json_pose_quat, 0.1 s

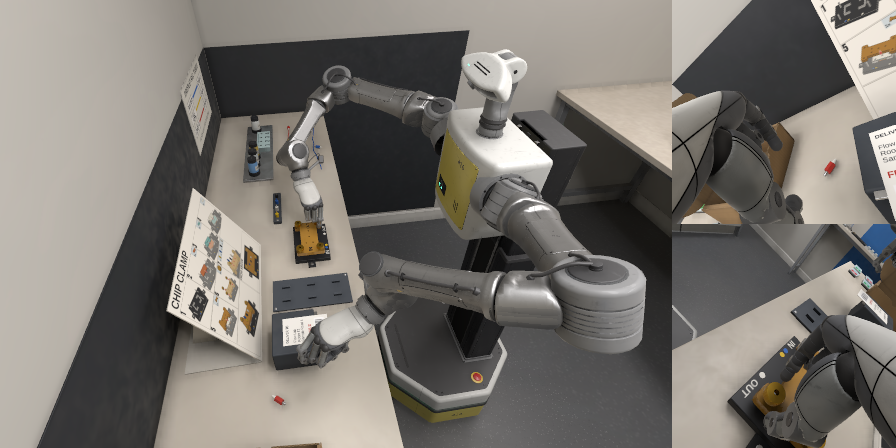R 526 -123 57, 1 0 -100, -26 97 0, 23, tips 14 25 134, 16 80 135, 7 48 75, -11 45 67. L 565 419 143, 32 11 -94, -89 -32 -34, 34, tips 14 -16 125, 16 -86 127, 7 -47 80, -11 -43 71. Base. Camera 571 818 891, -9 -73 -67, -99 14 -2
{"right": {"position": [0.526, -0.123, 0.057], "rotation": [0.003, -0.131, 0.991, 0.000], "gripper": 0.023, "thumb": [0.014, 0.025, 0.134], "index": [0.016, 0.080, 0.135], "middle": [0.007, 0.048, 0.075], "ring": [-0.011, 0.045, 0.067]}, "left": {"position": [0.565, 0.419, 0.143], "rotation": [0.139, -0.807, 0.565, -0.098], "gripper": 0.034, "thumb": [0.014, -0.016, 0.125], "index": [0.016, -0.086, 0.127], "middle": [0.007, -0.047, 0.080], "ring": [-0.011, -0.043, 0.071]}, "base": [0.000, 0.000, 0.000]}

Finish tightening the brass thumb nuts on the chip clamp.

{"right": {"position": [0.524, -0.123, 0.068], "gripper": 0.022, "index": [0.016, 0.078, 0.135], "middle": [0.006, 0.048, 0.079], "ring": [-0.011, 0.044, 0.070]}, "left": {"thumb": [0.013, -0.015, 0.125], "index": [0.016, -0.085, 0.126], "ring": [-0.011, -0.043, 0.070]}}
